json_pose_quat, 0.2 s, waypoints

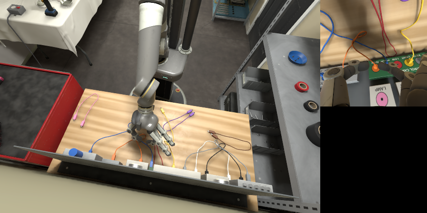R 594 113 941, 49 10 -86, 4 99 14, 20, tips 0 -23 158, 30 125 156, 0 21 160, -30 125 157. Base. Camera 760 216 1666, -45 -11 -89, -30 95 3
{"arm": {"position": [0.594, 0.113, 0.941], "rotation": [0.254, 0.035, 0.965, 0.062], "gripper": 0.020, "thumb": [0.000, -0.023, 0.158], "index": [0.030, 0.125, 0.156], "middle": [0.000, 0.021, 0.160], "ring": [-0.030, 0.125, 0.157]}, "base": [0.000, 0.000, 0.000]}

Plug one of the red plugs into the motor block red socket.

{"arm": {"position": [0.575, 0.110, 0.941], "rotation": [0.258, 0.086, 0.962, 0.035], "middle": [0.000, 0.021, 0.159], "ring": [-0.030, 0.125, 0.156]}}
